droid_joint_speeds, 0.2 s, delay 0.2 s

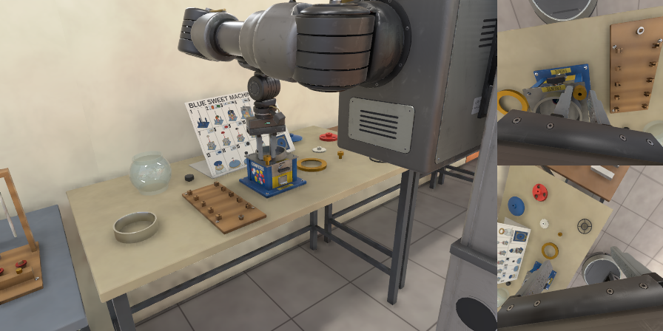R joints 150 54 -130 128 -80 21 24, 424 -400 382, 19 -8 -98, -74 -66 -9, 110. L joints 96 6 -110 89 -71 6 152, 523 60 136, 0 1 -100, 35 94 1, 29. Torso joints 741. Base. Camera -278 620 497, 79 -48 -37, -54 -84 -7

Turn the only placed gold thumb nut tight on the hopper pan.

[0.00, 0.00, 0.00, 0.00, 0.00, 0.00, 0.00, 0.00, 0.00, 0.00, 0.00, 0.00, 0.00, 0.00, 0.00, 1.00, 0.000, 0.000, 0.000, 0.00]
